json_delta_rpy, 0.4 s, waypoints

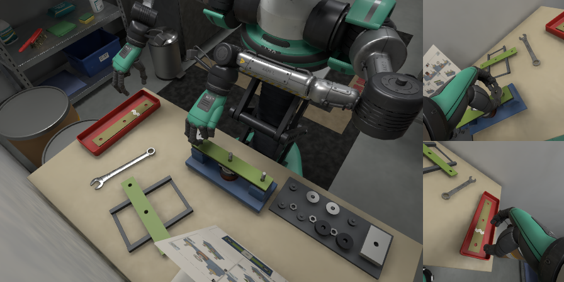R 400 -338 953, 0 1 -100, 98 -20 0, 54, tips 14 12 125, 23 81 125, 7 82 125, -10 40 66, -22 39 59. L 444 -20 975, 0 0 -100, -100 1 0, 24, tips 15 -26 124, 24 -67 125, 6 -64 125, -10 -43 56, -22 -42 51. Base. Camera 772 282 1542, -46 -38 -80, -60 80 -3

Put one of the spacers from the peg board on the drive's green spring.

{"right": {"position": {"x": 0.2, "y": 0.0, "z": -0.3}, "rotation": {"roll": 0.0, "pitch": 0.0, "yaw": 0.6}, "thumb": {"thumb_x": 0.1, "thumb_y": 0.1, "thumb_z": 0.0}, "index": {"index_x": -0.1, "index_y": -0.4, "index_z": 0.0}, "middle": {"middle_x": -0.1, "middle_y": 0.4, "middle_z": 0.1}, "ring": {"ring_x": 0.0, "ring_y": 0.2, "ring_z": -0.6}, "little": {"little_x": 0.5, "little_y": 0.3, "little_z": 0.1}}, "left": {"position": {"x": 0.1, "y": -0.3, "z": -1.9}, "rotation": {"roll": -0.1, "pitch": 0.2, "yaw": 0.5}, "grip": 0.10, "thumb": {"thumb_x": 2.0, "thumb_y": -15.7, "thumb_z": -3.9}, "index": {"index_x": -1.1, "index_y": 9.5, "index_z": -2.6}, "middle": {"middle_x": -0.1, "middle_y": 5.1, "middle_z": -1.9}, "ring": {"ring_x": 0.2, "ring_y": 0.4, "ring_z": 0.1}, "little": {"little_x": 0.5, "little_y": 0.3, "little_z": 0.3}}, "base": {"forward": -0.2, "left": 0.0, "turn_left": 0.0}}
